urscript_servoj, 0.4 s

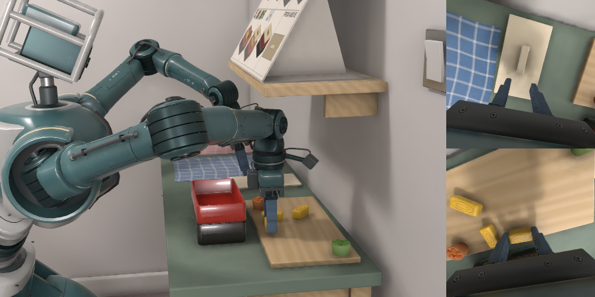R joints 120 40 -118 99 -69 79 60, 474 -193 834, 2 0 -100, -15 -99 0, 45. L joints 130 34 -127 105 -74 64 57, 494 162 849, 25 -1 -97, -5 -100 0, 39. Torso joints 198. Base. Camera 193 -1305 1281, 16 96 -24, 99 -17 -2
servoj([2.0901, 0.6948, -2.0561, 1.7257, -1.2121, 1.3755, 1.0489]) # right
rq_move(151) # right
servoj([2.2618, 0.6002, -2.2176, 1.8267, -1.2859, 1.1134, 0.9979]) # left
rq_move(164) # left
set_torso([0.198])
set_base([0.000, 0.000, 0.0000])

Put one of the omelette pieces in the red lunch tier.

servoj([2.1562, 0.7324, -2.0521, 1.8245, -1.3086, 1.3278, 1.0107]) # right
rq_move(154) # right
servoj([2.2629, 0.6002, -2.2167, 1.8258, -1.2846, 1.1148, 0.9969]) # left
